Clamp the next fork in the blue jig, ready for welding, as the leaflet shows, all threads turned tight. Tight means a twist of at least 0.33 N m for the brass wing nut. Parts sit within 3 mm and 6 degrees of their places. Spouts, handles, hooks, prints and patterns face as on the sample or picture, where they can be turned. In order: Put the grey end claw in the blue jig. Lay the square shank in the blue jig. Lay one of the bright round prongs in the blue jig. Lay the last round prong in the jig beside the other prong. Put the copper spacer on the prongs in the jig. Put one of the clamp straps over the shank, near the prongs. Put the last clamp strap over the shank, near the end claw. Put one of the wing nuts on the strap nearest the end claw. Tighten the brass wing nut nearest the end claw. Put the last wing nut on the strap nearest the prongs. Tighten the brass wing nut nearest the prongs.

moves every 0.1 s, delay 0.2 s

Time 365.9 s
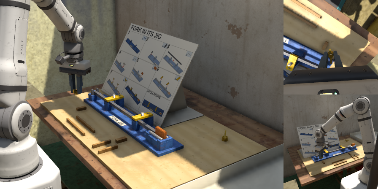C521 R441638606499600501406499534018e415524536

R551491490500491500500
R547493490500492500500
R541495492500493499500
R529501494500495499500
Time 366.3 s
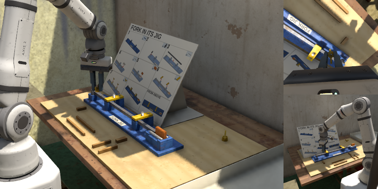C521 R462634602499600500402499522018e422526536

R517505497500497499500
R507505499
hold
R499500499500500500500
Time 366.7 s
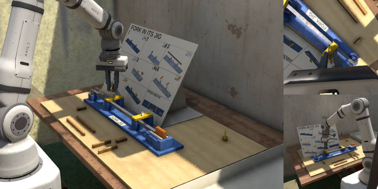C521 R473635600500600500401500516018e426527537

hold
R500500500
R500502500
R500506500
